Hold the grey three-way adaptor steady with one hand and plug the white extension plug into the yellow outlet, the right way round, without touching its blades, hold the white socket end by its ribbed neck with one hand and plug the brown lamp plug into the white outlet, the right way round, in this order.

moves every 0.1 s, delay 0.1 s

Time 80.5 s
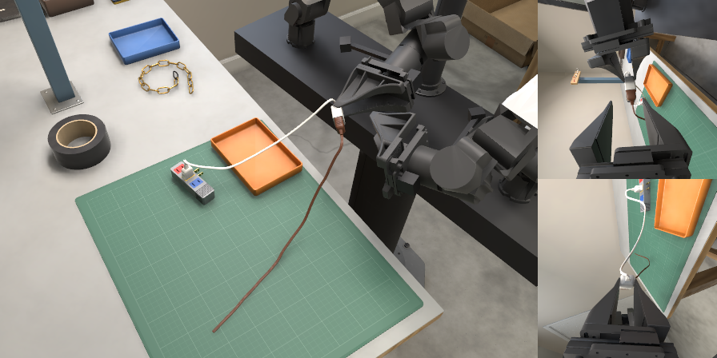C551 R533649416436530429542591500023 L542645403422525558526596493050

R499506487497500491500 L506500486498494498500
R497514476496501483500 L511503472497487493500
R492520468497503477500 L513502460495480491500
R489524466498505475500 L512498455493477490500
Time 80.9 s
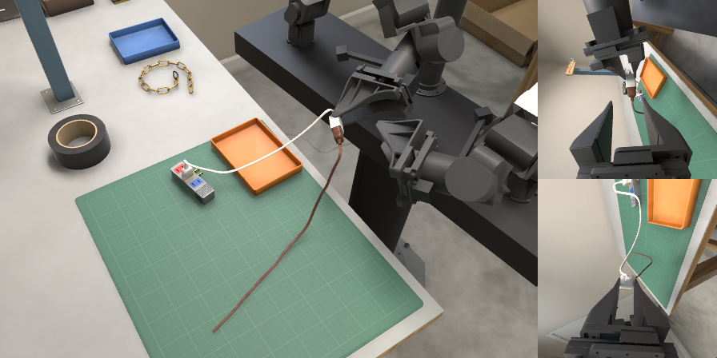C551 R532652411440536428554584498023 L545647396418531548533594495050

R486525466499506473500 L512496452492475489500
R484527466501507473500 L513494450492474489500
R485525466501507473500 L514494449493474488500
R486525466500508473500 L514494449493474488500
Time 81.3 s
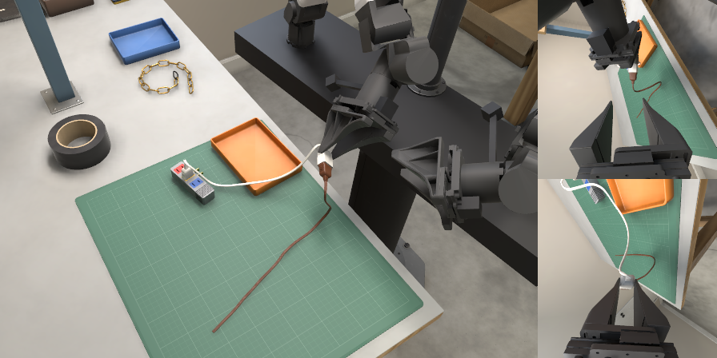C551 R527662397452555432580560492023 L551646378414547517548588500050

R488525466499508474500 L512495454495477488500
R489526464498508473500 L510497460497481489500
R489527463498508473500 L507497470498485492500
R487527463497509474500 L505498478499489494500
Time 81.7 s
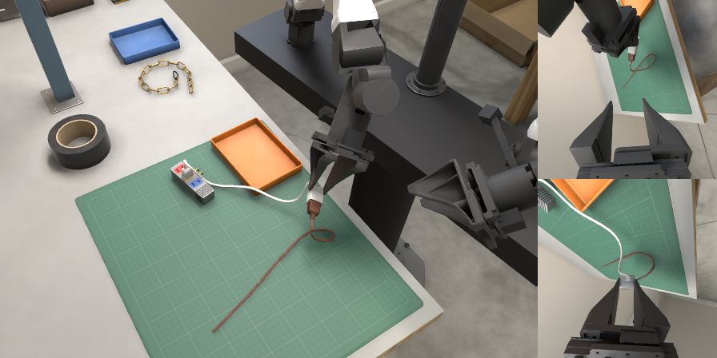C551 R523671384468568434595528483023 L555646362421561491560579511050

R487527465498509476500 L504498487
R488527469498508479500
R491524474498506482500
R492521480498505486500
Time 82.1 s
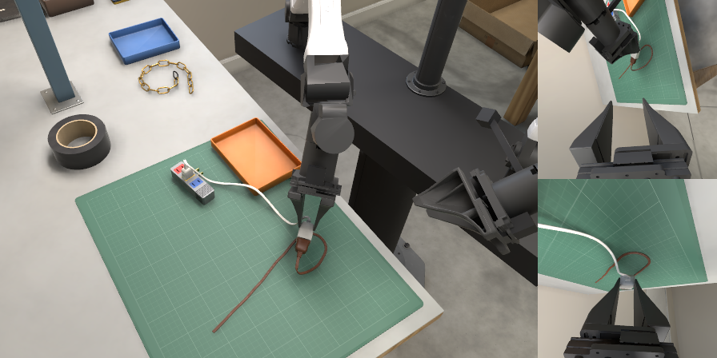C551 R519681371483573434596497473023 L556645358424563485562577514050

R495518488499503492500
R497517494500502496500
R497515497
R497513498
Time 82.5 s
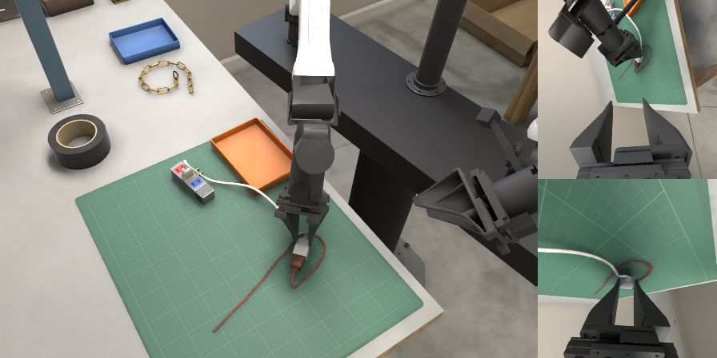C551 R518688368489574434595488470023 L556645358424563485562577514050

R498513499
R499513500
R498513502
hold
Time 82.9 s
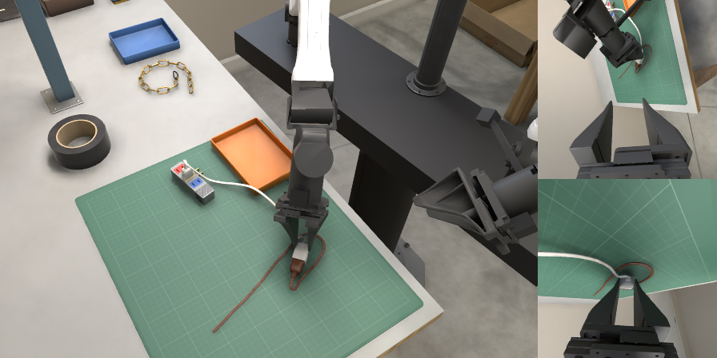C551 R517689367488573432595487470023 L556645358424563485562577514050

hold
R499513504503500500525
hold
hold
R496511504
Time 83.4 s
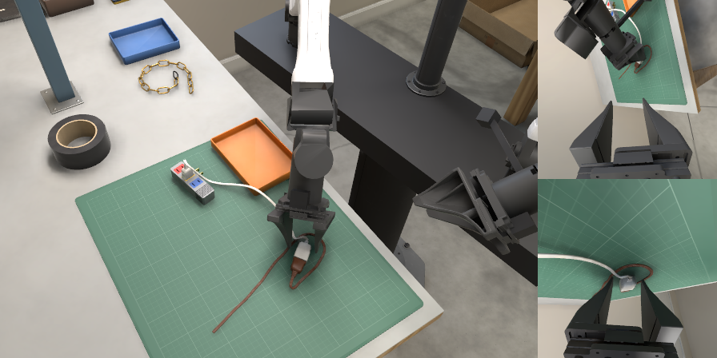C551 R518689367489573432595487471048 L556645358424563485562577514050

hold
R497509504
R497505505
R497494508
R497481511
